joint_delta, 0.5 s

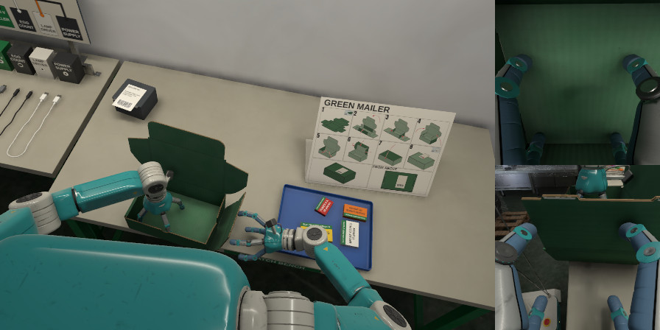R joints 8 52 -37 95 -50 50 -144, 351 -204 931, 13 94 -30, 66 -31 -69, 112, tips 0 -63 124, 63 0 123, 0 63 123, -63 0 123. L joints 47 13 -60 75 -133 87 3, 427 52 863, 0 0 -100, 52 -86 0, 122, tips 0 68 123, 68 0 123, 0 -67 123, -68 0 123. Torso joints 590. Base. Camera -133 -191 1983, 57 -1 -82, 7 -100 6

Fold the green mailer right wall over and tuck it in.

R610484402539389348678501i501500500m500500500r500500500 L498497496489498494497497t500498501i498500501m500502501r503500501
